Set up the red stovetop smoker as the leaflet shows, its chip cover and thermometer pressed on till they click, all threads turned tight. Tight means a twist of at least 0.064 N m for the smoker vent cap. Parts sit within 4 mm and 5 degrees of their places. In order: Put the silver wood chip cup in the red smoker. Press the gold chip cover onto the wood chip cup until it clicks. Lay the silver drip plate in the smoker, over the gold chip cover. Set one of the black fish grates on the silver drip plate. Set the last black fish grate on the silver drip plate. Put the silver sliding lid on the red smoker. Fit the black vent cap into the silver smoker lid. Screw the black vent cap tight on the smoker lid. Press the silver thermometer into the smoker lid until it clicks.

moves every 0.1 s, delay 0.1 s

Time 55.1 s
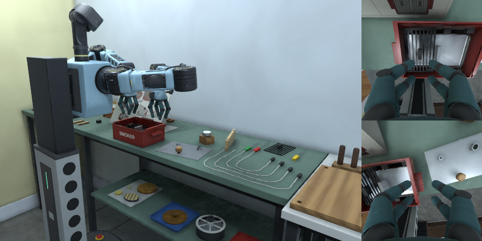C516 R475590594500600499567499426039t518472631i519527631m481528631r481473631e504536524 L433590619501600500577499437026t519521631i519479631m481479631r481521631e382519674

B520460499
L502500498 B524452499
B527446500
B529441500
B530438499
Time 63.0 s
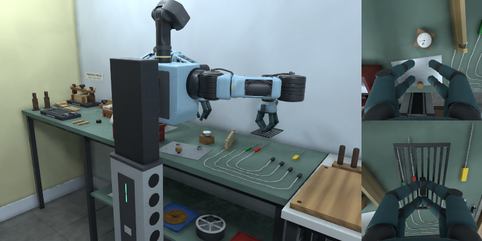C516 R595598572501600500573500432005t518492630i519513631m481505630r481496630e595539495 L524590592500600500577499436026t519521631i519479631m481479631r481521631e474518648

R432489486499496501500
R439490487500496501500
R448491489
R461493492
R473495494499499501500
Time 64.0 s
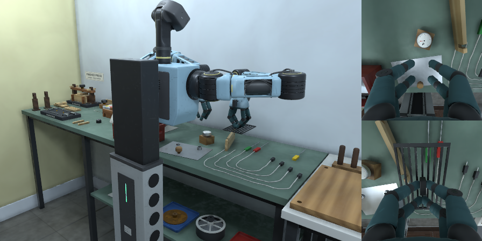C516 R566593567500600500577500436005t518492630i519513631m481505630r481496630e595537496 L524590592500600500577500436026t519521631i519479631m481479631r481521631e474519648

R499499500
B498502500
B493506500
B486513500
B478521500
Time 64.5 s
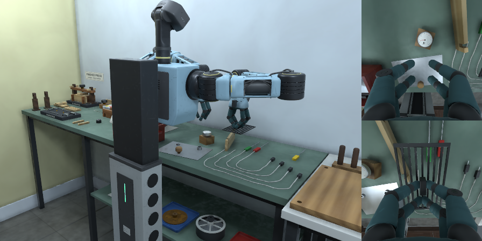C516 R565593567499600499577500436005t518492630i519513631m481505630r481496630e593537496 L522590592500600500577500436026t519521631i519479631m481479631r481521631e473519648

B470528500
B463534500
B458539500
B453543499
B450546499
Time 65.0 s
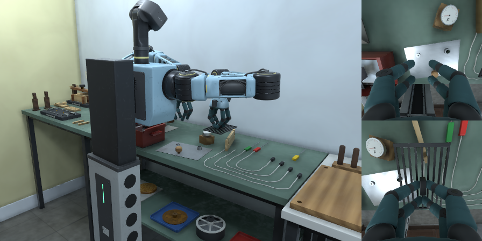C516 R537593564500600499577500436005t518492630i519513631m481505630r481496630e565537494 L495590590500600500577500436026t519521631i519479631m481479631r481521631e444519646

B448548500
B447549500
B447549500
B449548499
B452545500
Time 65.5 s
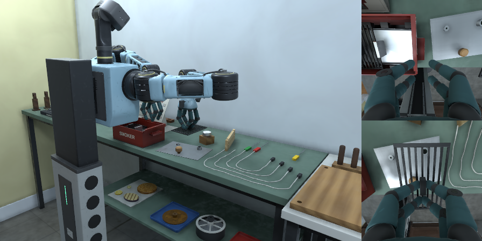C516 R504593562500600499577500436005t518492630i519513631m481505630r481496630e536537491 L462590587501600500577499436026t519521631i519479631m481479631r481521631e416519643

B456541500
B461536500
B467531499
B473525500
B481518500
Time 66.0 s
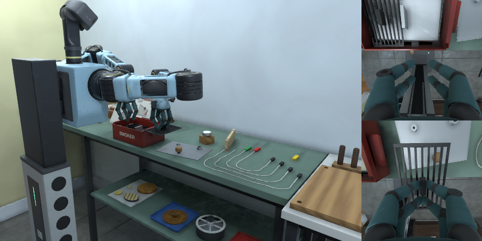C516 R476593559500600499577500436005t518492630i519513631m481505630r481496630e507537489 L434590585501600500577499436026t519521631i519479631m481479631r481521631e386519641

Rt501522488 B489510500
hold
hold
hold
hold
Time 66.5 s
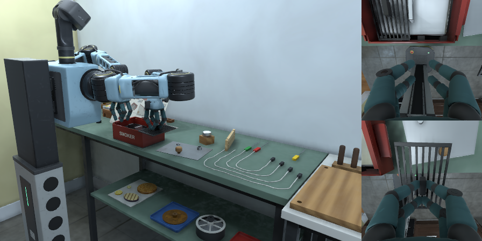C516 R472593559500600499577500436005t519492630i519513631m481505630r481496630e499537488 L429590585500600500577500436026t519521631i519479631m481479631r481521631e379519641

hold
hold
hold
hold
R496499506 L496501506t500504500i500496500m500496500r500504500
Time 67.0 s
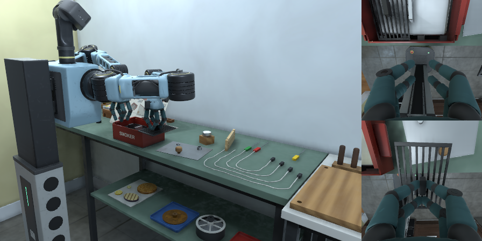C516 R471593559500600500577500436005t519492630i519513631m481505630r481496630e499537488 L429590584501600500577499436026t519521631i519479631m481479631r481521631e379519640

R492499514 L490501515t500508500i500492500m500492500r500508500
R485499529501500498500 L481503530
R479499543502500497500 L473505544r500505500
R473499555504500496500 L467507555
R471499561505500495500 L464508561
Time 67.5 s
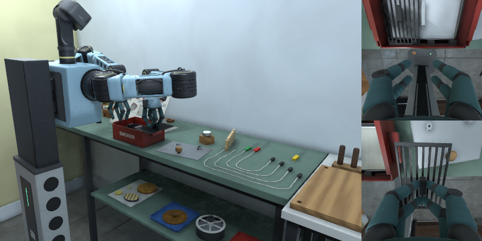C516 R466593571502600501577499436005t519492630i519513631m481505630r481496630e501536504 L422592597501600499577499436041t519529631i519471631m481471631r481528631e366521647

R470500561505500495500e490494570 L463508563
R471501558505500495500 L463508563
R474501552504500496500 L463507563e433513502
R478502545504500496500 L463507563
R483503537t499522488i501464475 L463507563
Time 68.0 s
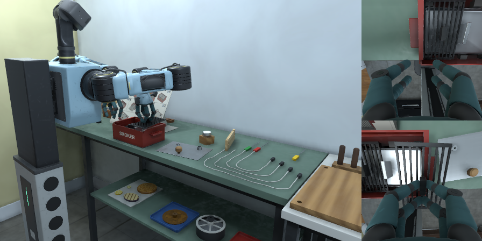C516 R456594594508600505577497436005t519492630i519513631m481505630r481496630e496535530 L408595623501600499577498436042t519529631i519471631m481471631r481529631e338527651

R487505529 L463508563
R492506519 L463508563
R496506510 L463508563
R498504503 L464507563
L464507563
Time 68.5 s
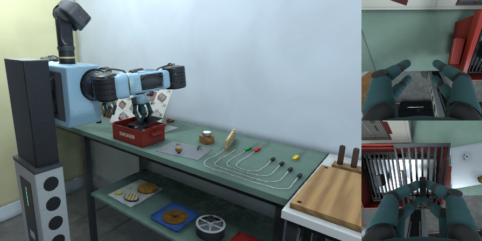C516 R452596603510599507577497436005t518491630i519513631m481505630r481496630e493536537 L395598646501600499577498436042t519529631i519471631m481471631r481529631e320533648

L464507563
L463507564e486505492
L464507564e491502495
L464507564
L465508562
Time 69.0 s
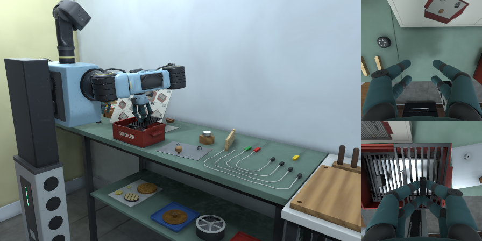C516 R452596603510599507577497436005t518491630i519513631m481505630r481496630e493536538 L381601672501600498577498436042t519529631i519471631m481471631r481529631e311537644

L466510559502500501500
L471515551
L477521541
L485525528
L492525517
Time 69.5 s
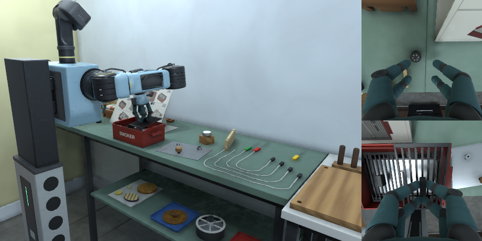C516 R452596603510599507577497436005t518491630i519513631m481505630r481496630e493536537 L369609695500600499577499436042t519529631i519471631m481471631r481529631e313538645

L496521508
L499515502
hold
hold
hold
